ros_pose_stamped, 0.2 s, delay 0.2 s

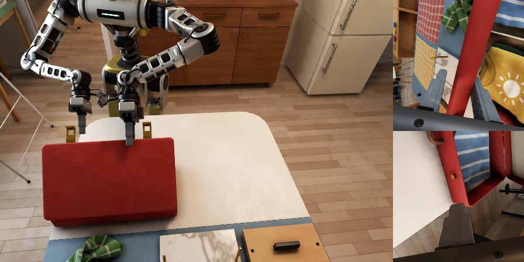R 472 -5 128, 70 25 -67, 64 22 74, 0. L 570 253 230, 73 26 -63, -59 -20 -78, 34. Base. Camera 1100 573 841, -71 -14 -68, -23 97 3
right_pose: {position: {x: 0.4721, y: -0.0055, z: 0.1277}, orientation: {x: 0.530, y: 0.745, z: 0.331, w: 0.233}}
right_gripper: {position: 0.0000}
left_pose: {position: {x: 0.5703, y: 0.2527, z: 0.2297}, orientation: {x: -0.735, y: 0.524, z: -0.248, w: 0.352}}
left_gripper: {position: 0.0338}
base: {forward: 0.0000, left: 0.0000, turn_left: 0.000}

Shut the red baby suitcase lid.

right_pose: {position: {x: 0.4722, y: -0.0055, z: 0.1279}, orientation: {x: 0.530, y: 0.745, z: 0.330, w: 0.233}}
left_pose: {position: {x: 0.5364, y: 0.2409, z: 0.1883}, orientation: {x: -0.735, y: 0.524, z: -0.248, w: 0.352}}
left_gripper: {position: 0.0337}
base: {forward: 0.0000, left: 0.0001, turn_left: 0.000}
